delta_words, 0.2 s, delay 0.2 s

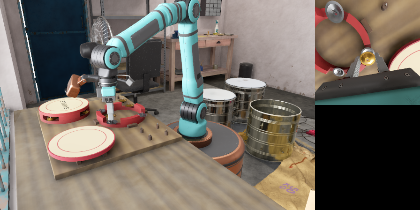R -184 353 835, 0 100 0, 15 0 -99, 42. Camera 424, 0 35 94, 100 0 0

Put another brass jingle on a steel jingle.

R right 2 down 21 away 1 close 2
